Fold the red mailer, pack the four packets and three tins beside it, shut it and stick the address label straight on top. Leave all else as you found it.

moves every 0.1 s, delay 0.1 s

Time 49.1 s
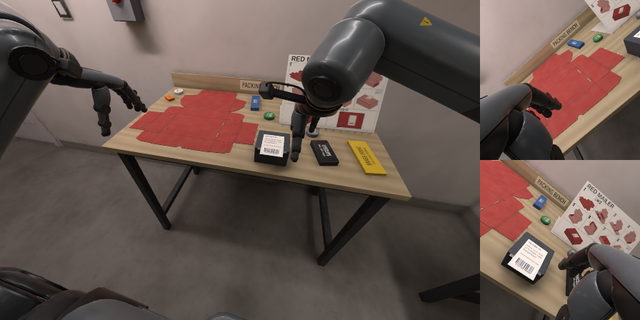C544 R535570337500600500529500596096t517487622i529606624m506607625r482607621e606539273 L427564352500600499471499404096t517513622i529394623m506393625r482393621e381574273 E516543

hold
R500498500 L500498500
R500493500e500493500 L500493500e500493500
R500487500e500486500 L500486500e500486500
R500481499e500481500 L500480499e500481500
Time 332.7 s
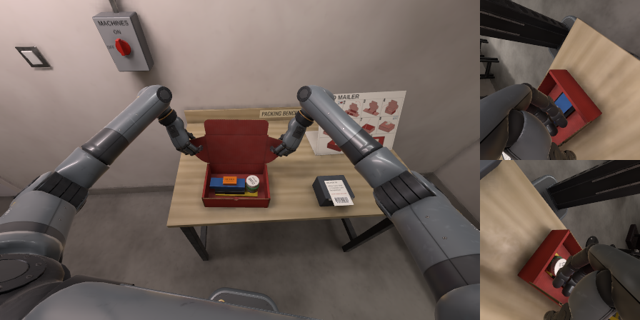C550 R541633378459577548474541413029t517524624i526570624m506569624r485570621e583584292 L455633378544576548479457588030t517475624i526429625m506430625r485430621e404588295 E508550

Rt500504500m500495500r500495500 Li499506500m500506500r500505500
Rt500504500i500496500m500495500r500495500 Lt500496500i499506500m500506500r500505500
Rt500504500i500496500m500495500r500495500 Lt500496500i499506500m500506500r500505500
Rt500504500i500496500m500495500r500495500 Lt500495500i499506500m500506500r500505500
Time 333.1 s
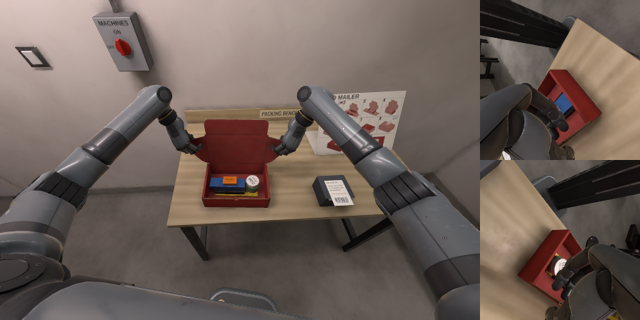C550 R541633378459577548474541413019t517529624i525566624m506562625r486564621e583584292 L455633378544576548479457588018t517470624i525435625m506437625r486436621e404588295 E508550

Rt500504500i500496500m500495500r500495500 Lt500495500i499506500m500506500r500505500
Rt500504500i500496500m500495500r500495500 Lt500495500i499507500m500506500r500505500
Rt500504500i500496500m500497500r500495500 Lt500501499i499507499m500501499r500505500
Rt500499500i500496501m500500499r500495500 Lt500496499i500503499m500502499r501508500
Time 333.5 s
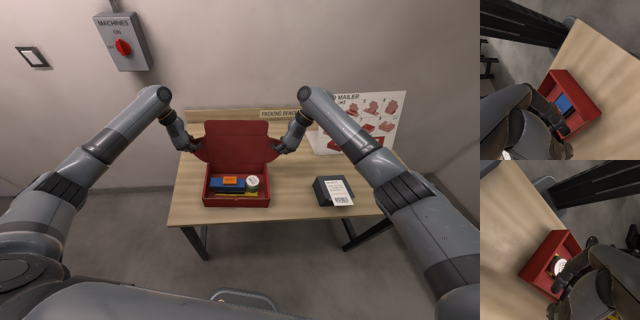C550 R541633378459577548474541413010t517533624i525561624m506557625r486557621e583584292 L455633378544576548479457588007t517466624i524442625m506443626r486442621e404588295 E508550

R500500500i500496500r500496500 Lt501490497i500504498m500503498
Ri499495500r500499500 Lt501485496i500506497m500504498
Ri499494499 Lt501485496i499508497m500505498r500503498
Rt500505499i500498499r500499499 Lt501488496
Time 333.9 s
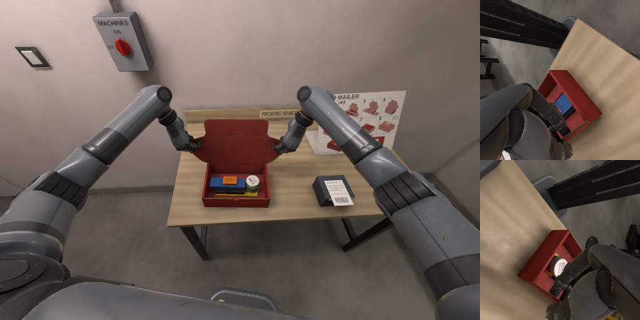C550 R540633378459577548474541412009t517531624i524557625m506557624r487553621e583584292 L455633378544576547479457588004t517464623i524443625m506444625r487448622e404588295 E508550

Rt500511497i500497498m500498499r500498499 Li499509497r500504498
Rt501515496i500495498m500497499 Lr500503499
Ri499494497
Rt501509497i499492497r500497499
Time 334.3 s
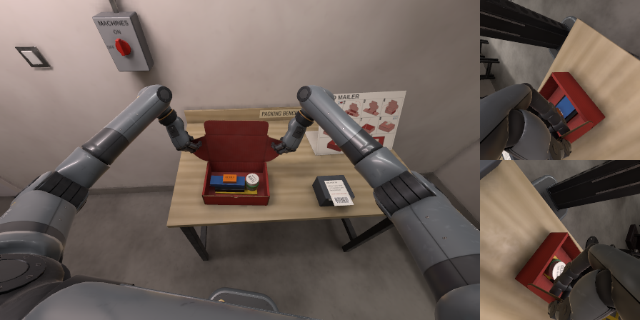C550 R540633378459577548474541412003t517537623i524556624m506556624r487553621e583584291 L455633378544576547479458588002t517462623i524444625m506445625r487449621e404588295 E508550

Rm500497499
hold
hold
hold
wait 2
